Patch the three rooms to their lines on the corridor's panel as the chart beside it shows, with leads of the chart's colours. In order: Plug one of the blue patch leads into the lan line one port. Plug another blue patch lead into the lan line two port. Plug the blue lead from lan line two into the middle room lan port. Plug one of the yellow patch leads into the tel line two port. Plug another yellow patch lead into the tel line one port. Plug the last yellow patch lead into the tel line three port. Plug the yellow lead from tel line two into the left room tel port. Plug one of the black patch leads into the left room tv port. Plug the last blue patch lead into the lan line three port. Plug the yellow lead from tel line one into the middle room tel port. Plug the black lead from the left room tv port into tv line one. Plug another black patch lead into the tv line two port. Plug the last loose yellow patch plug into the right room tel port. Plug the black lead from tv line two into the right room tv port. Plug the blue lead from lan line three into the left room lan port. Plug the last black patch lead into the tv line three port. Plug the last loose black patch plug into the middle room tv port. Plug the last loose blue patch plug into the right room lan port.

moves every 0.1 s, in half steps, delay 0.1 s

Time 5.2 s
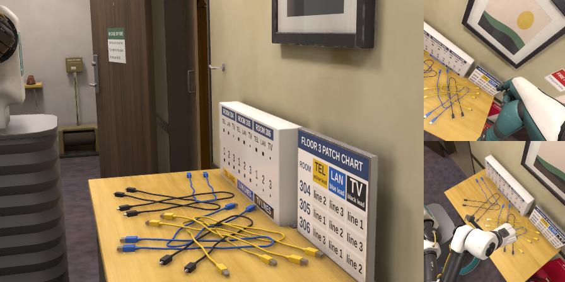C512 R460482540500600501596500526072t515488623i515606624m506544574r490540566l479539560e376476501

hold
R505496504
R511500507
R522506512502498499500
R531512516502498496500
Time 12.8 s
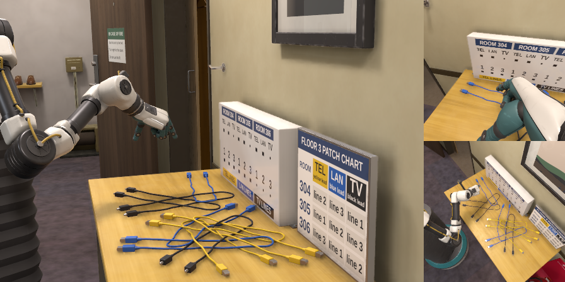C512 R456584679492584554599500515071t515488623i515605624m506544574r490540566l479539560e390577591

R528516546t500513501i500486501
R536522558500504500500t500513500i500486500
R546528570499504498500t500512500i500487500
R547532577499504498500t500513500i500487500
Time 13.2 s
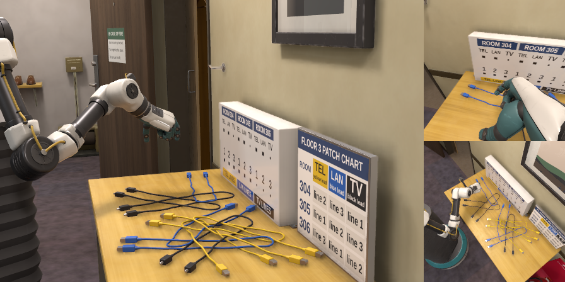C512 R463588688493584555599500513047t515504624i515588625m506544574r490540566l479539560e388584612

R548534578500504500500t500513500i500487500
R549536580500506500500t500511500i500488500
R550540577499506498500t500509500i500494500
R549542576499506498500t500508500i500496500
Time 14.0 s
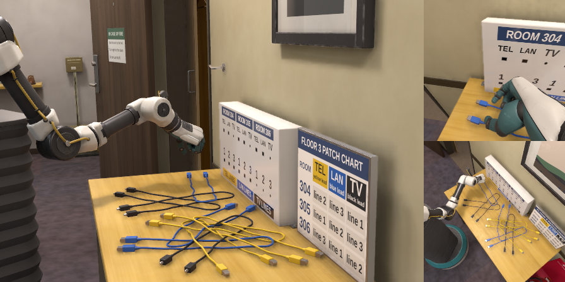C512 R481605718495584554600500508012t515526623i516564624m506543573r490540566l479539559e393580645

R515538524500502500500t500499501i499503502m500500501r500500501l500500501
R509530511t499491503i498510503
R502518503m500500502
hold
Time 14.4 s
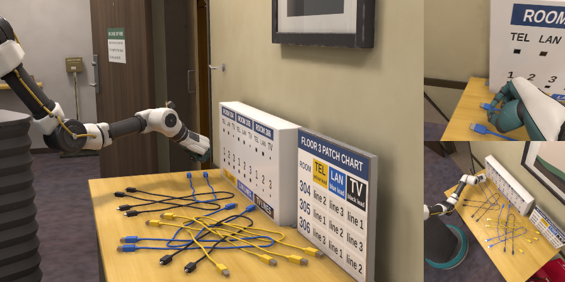C512 R486614724496584554600501507003t516534622i516560624m506543573r490540566l479539559e395576651

Rt500497500
hold
Ri500501500
hold
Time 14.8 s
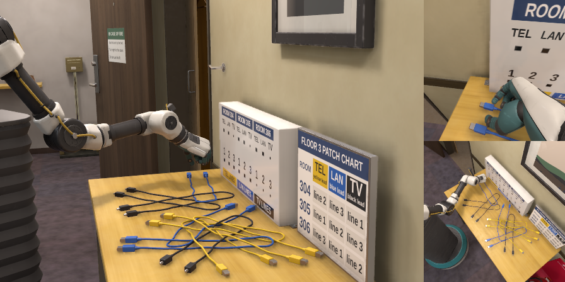C512 R486615724496584554600500507015t515526624i515567625m506543574r490540566l479539559e395576652

R499496498
R498496497
hold
hold
R497494499
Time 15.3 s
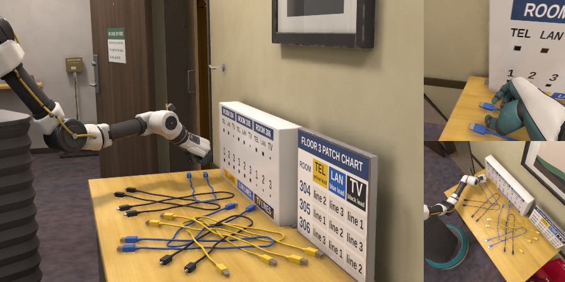C512 R486615724496584554600500506015t515526624i515568625m506543574r490540566l479539559e395576651

hold
hold
R511508507500496500500
R525522513500492500500
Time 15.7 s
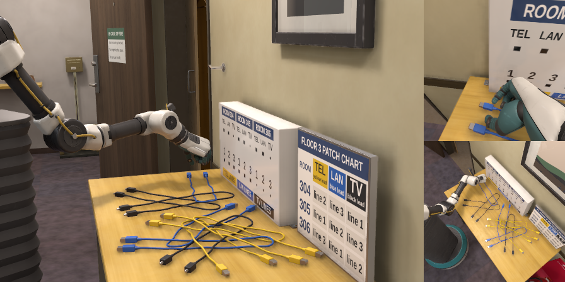C512 R486615724496584554600500507015t515526624i515568625m506543574r490540566l479539559e395576651

R529528513502492499500
R522530510501492497500
R510528505
R501524502
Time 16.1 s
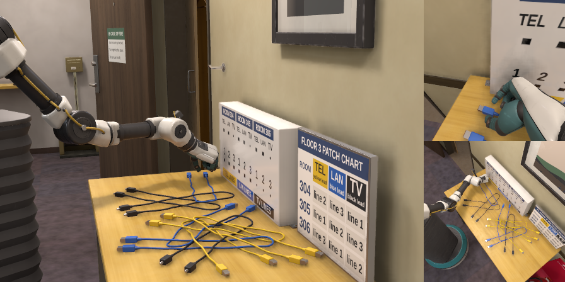C512 R492622726493584554599500513015t515526624i515568625m506543574r490540566l479539559e401571654

R496520500500500500500
R497510502
R498502501
hold
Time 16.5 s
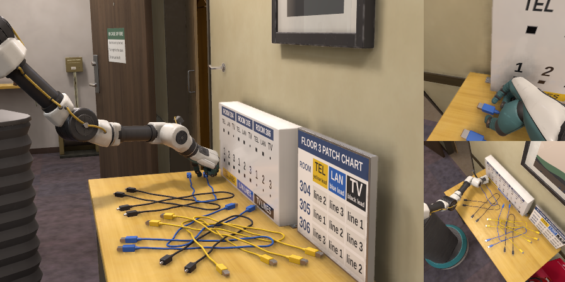C512 R492625726493584554599499513015t515525624i515568625m506543574r490540566l479539559e403570656

hold
Rt499511500i501489500
hold
Rt499503499i500497499
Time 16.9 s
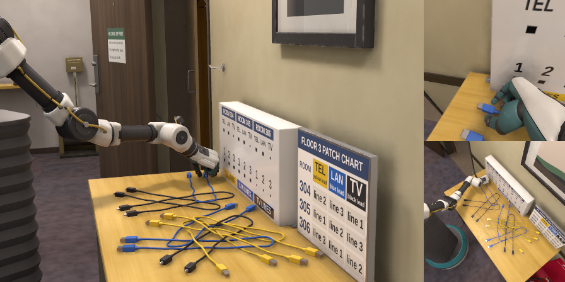C512 R492625726493584554599500513008t516530624i515563626m506543574r490540566l479539559e403569656

Rt500511496i501490496m500500498r500500498l500500499
Rt501521492i503480492m500500497r500500497l501500497
Rt502527489i505475489m500500497
R494492499t501519494i503483494m500500497r500500497l501501497
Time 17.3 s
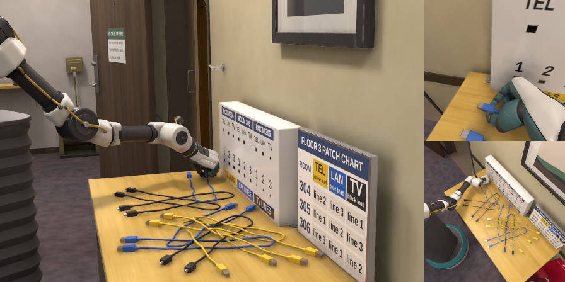C512 R492626726493584554599500513002t516534623i516558624m506543572r490540564l479539558e403569656

R492484498t500511497i502491497m500500497r500500497
R489472497m500500497r500500497l500500498
R482460494t500510497m500500497r500500497l500500498
R479456489m500500497l500500498
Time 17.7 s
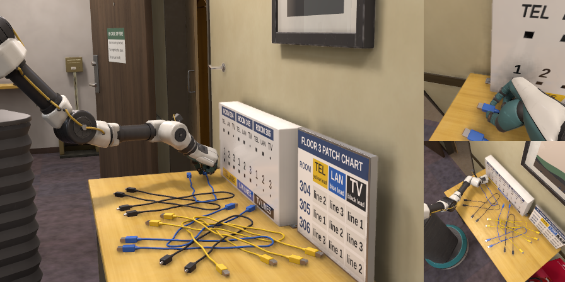C512 R491622726493584554599500513002t516534624i516559625m506544569r490540560l479540555e401571655

R482458485t501511497m500500497r500501497l500501498
R489468486
R493484493m500500497l500501498
Rr499501499
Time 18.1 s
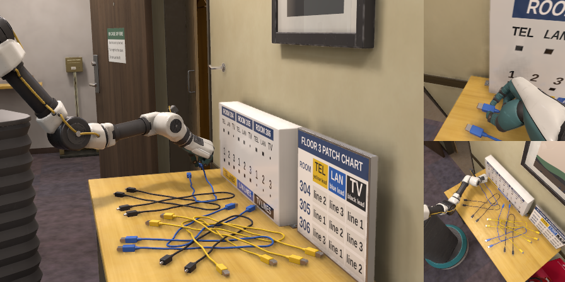C512 R488616723494584554599499513002t515534624i517559625m506544565r491541557l479541552e398575651

hold
Rm500501499r499501499l500501499
R494494499
R486494492
R475494482500498500500
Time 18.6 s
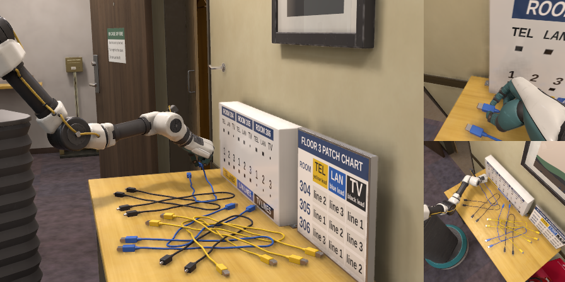C512 R488616723493584554599500513003t515534624i517559625m506545563r490542556l478542551e398575650

R461496475500496500500
R451496467500494500500
R440504460500494500500
R436510457500494500500t503512496i501488496r500501500
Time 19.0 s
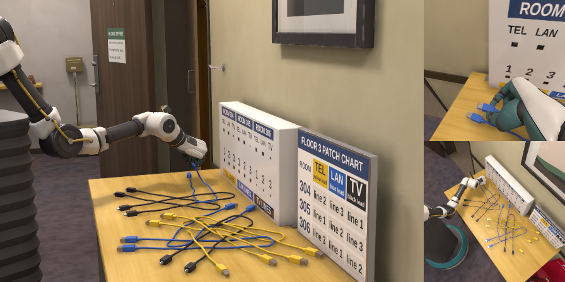C512 R481615718492584554599500515003t515534624i517559625m506545563r490542556l478542551e393580644

R443522465500494500500t503515495i502485495
R454530472501494502500t502513496i501488496r500501499
R471532483t501510497i501490497
R484530489i501490496
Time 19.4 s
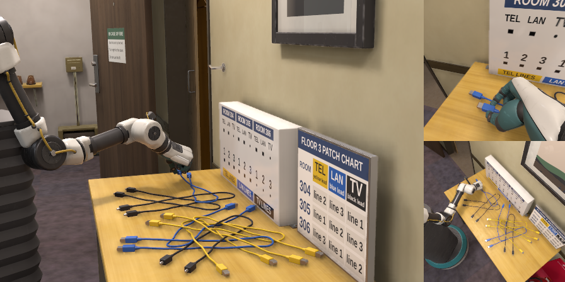C512 R470620711490584554598500519002t516534624i516559625m507545563r490543556l478542551e384586635

R493522497
R496512500
R497504502
hold
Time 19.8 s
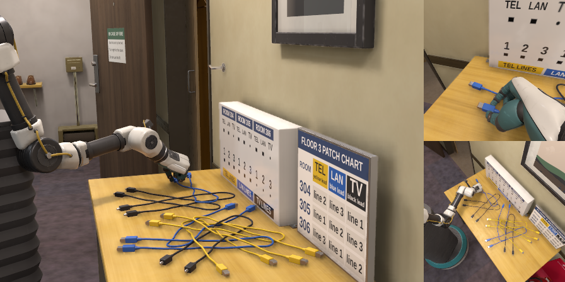C512 R468625710489583554598500520003t516534624i516559625m507545563r490543555l478542550e382586633

hold
hold
Rt501505499i501495499
Rt500501500i500499500
Rt500498500i500502500
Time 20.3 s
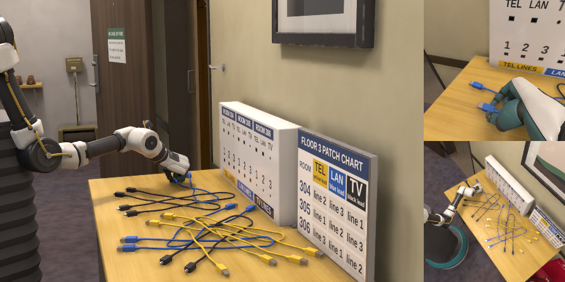C512 R468625710489583554598500520003t516534624i516560625m507545563r490543555l478542550e382586633

Rt500497500i500503500
hold
hold
Ri500500499
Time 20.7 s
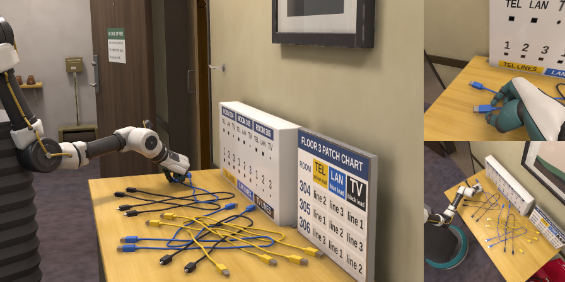C512 R468625710489583554598500520008t516531624i516563625m507545563r490543555l478542550e382586633

Ri500499500
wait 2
R497498499
Rt500499500i500501500m500499503r500498502l500499502
Rm500499504r500498504l500499503
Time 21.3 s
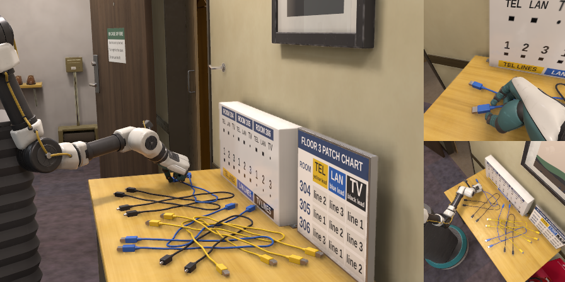C512 R468625710489583554598500520008t517531624i516562625m507545563r490543556l478542550e382586633

Rt499499500m500499503r500499503l501498502
Rt499499500m500500502l501500501
R499498503499498498500t498504500i500496500m500500508r500499507l501498507
R499498510499484498500
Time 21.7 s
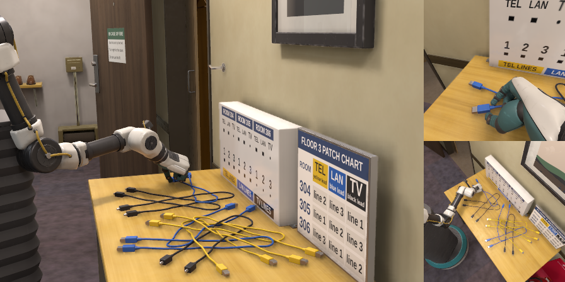C512 R468625709489583554598500520008t516530624i516563625m507543567r490541559l478540553e382586633

R497498518500472500500i500496500
R498498515500476500500t499504500i500496500r500500502
Rt500504499i500495499
R497490502t501514495i502485494m500500497r500500498l500501498
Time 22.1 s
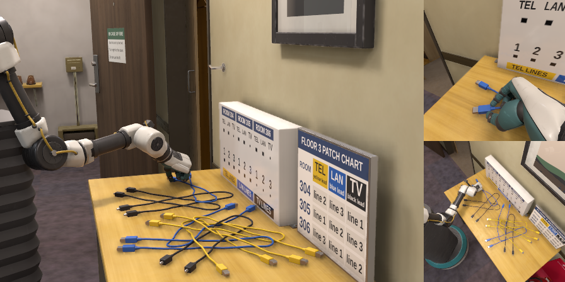C512 R467625712482584552594500534002t515534624i516559626m507544574r490540566l479539560e386585633

R498480501t503524490i505477489r500500497l501500497
R500466500t502524490i504477489m500500497r500500497l501501497
R502458499t501515495i503486495m500500497r500500497l501501497
R504458495t501511497i502489497m500500497r500500497
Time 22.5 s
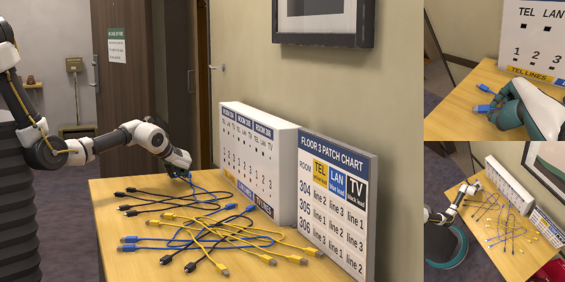C512 R467621712482584552594500534000t516536624i517557625m507544571r490540563l479539557e386585633

R507462493i500489496m500500497r500500497l500500498
R504476495t501512496i501488495m500500497r500500497l500500498
R501488497t501511497i502488496m500500497l500500498
Ri502489497m500500497r500501497l500501498
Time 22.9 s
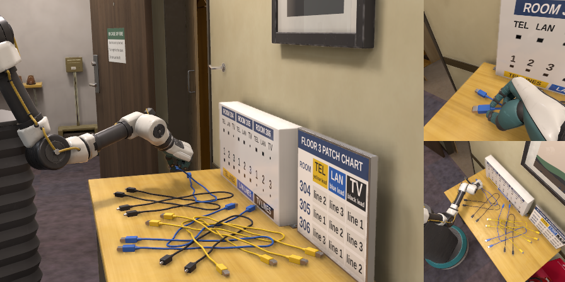C512 R469616711482584552594500534000t516536624i516557625m507544567r490540559l479540554e388585632

Rm500500497l500501498
Rt500510497i501489496
Rt500509498i501491497m500501498r500501499l500501499
R497494499498502501500t501512496i502488495
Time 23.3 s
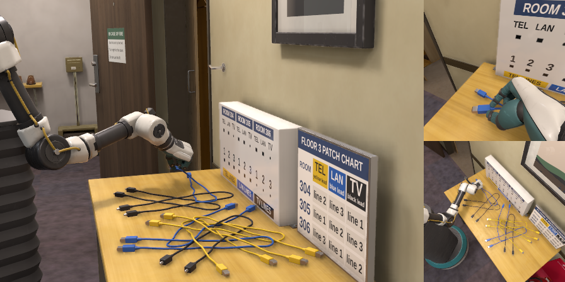C512 R469616711482584552594500534000t516536624i516557626m507544564r490541557l478541552e388585632

R499490498499508503500t501514495i502487495r500501499
R501486494500516504500r499501499
R501486490500522504500
R502486485500528507500
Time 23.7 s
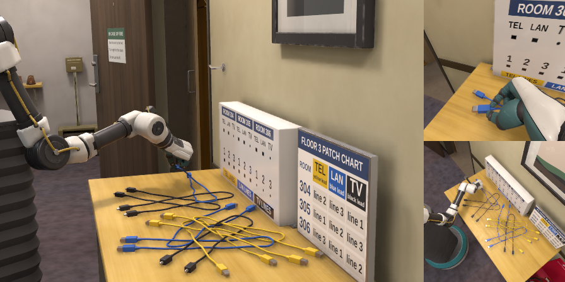C512 R469614710484583553596502527000t516536624i516557625m507545563r490542556l478542551e388585632

R505488481501534509500r500501500
R507488477501536509500
R508488474503538508500
R508490474503538508500
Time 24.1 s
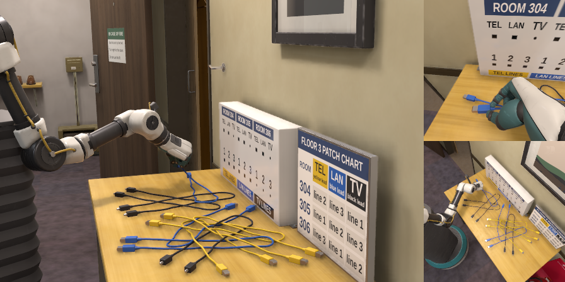C512 R471612706492582556600508503000t516536624i516557625m507545563r490543556l478542551e385586632

R509492473504538510500
R510490475505536509500
R512490474505536509500
R511492472505536509500
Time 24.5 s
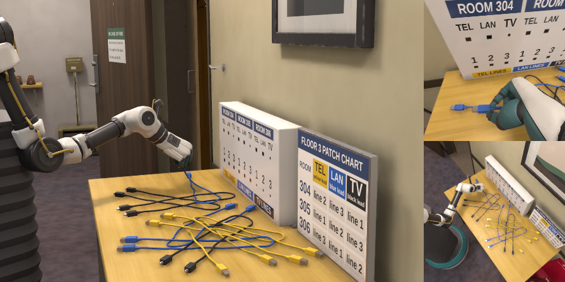C512 R474611700502580560596514477000t516536624i516557625m507545563r490543556l478542551e383586632

R511492472504538507500
R512494474506538506500
R513494475508536505500
R515494472508536505500
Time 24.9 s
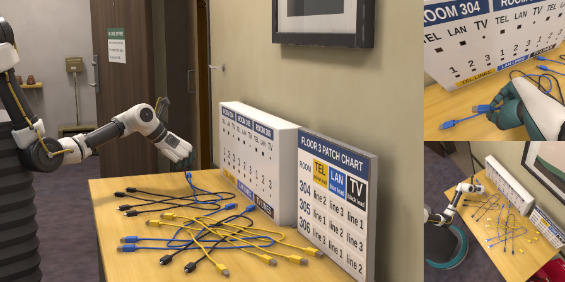C512 R477610695514578561586521454000t516536624i516557625m507545563r490543556l478542551e383586633

R515494472508538505500
R516496473508538505500
R518496475509538504500
R518496472508538502500
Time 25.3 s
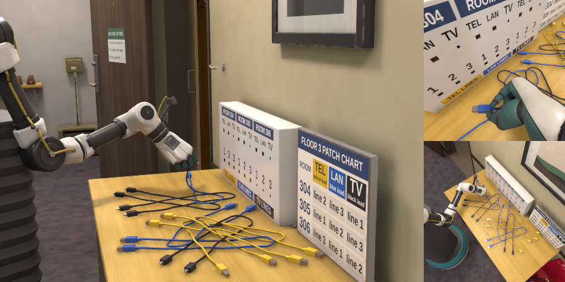C512 R482609689527575560570527434000t516536624i516557625m507545563r490543556l478542551e384586633

R519496474508536502500
R522496475510536501500
R525496475509536499500
R526498474509538499500
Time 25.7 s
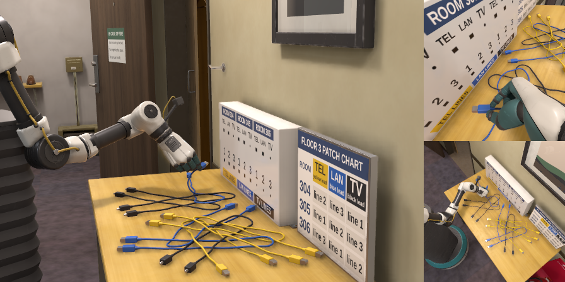C512 R487609683542572556551533420000t516536624i516557625m507545563r490543556l478542551e387585634

R527500476509538499500
R531500478509536499500
R535502481508536497500
R541502486507532496500
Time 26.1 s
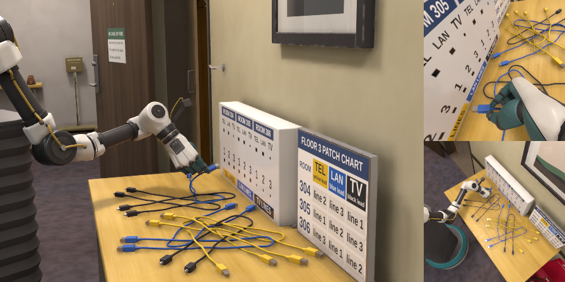C512 R494610678556568548529538412000t516536624i516557625m507545563r490543556l478542551e391583636

R546504490505524497500
R545504496503514498500
R542504500
R528502504502502499500
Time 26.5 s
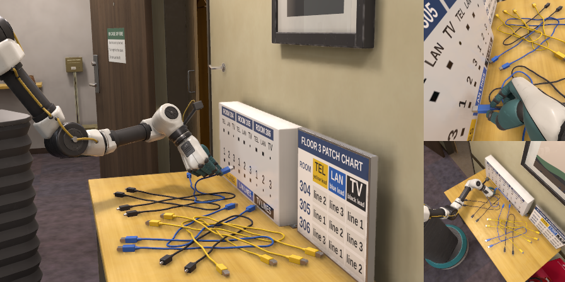C512 R504611676564566541516540410000t516536624i516557625m507545563r490543556l478542551e399578641

R513498502
R500496500500500500500
Rt501516495i503483494
Rt501519493i503481492
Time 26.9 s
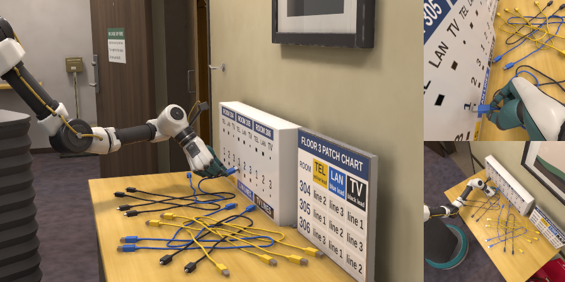C512 R507612676564565541515541410000t516536624i516557625m507545563r490543556l478542551e402576642

R498496501499502498500t501516495i503483494r500500499l500500499
R499494503495508489500t501515495i503485494
R499490506495514480500t501518494i503482493
R497490507496510482500t502520492i504479491
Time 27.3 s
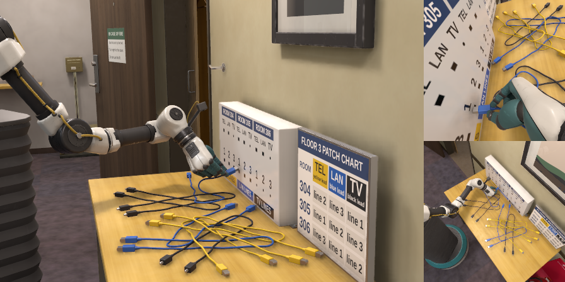C512 R507612676568563537514538409000t515536624i516557626m507545563r490543555l478542550e401576643

Rt503523491i504476490
Rt503526489i505474488
R501496502500500500500t504528488i506472486
Ri505471485
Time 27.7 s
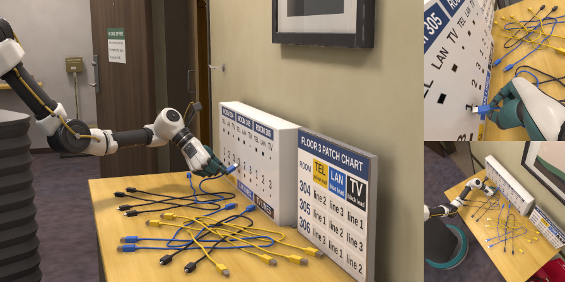C512 R507611677573560534513536408000t514538624i517556626m507545563r490543555l478542550e400576645

R498496501i505472486
Rt506519491i504482490l501500501
Rt507520491i504481490
Rt505498503i499503503m499499512r500497511l501497509
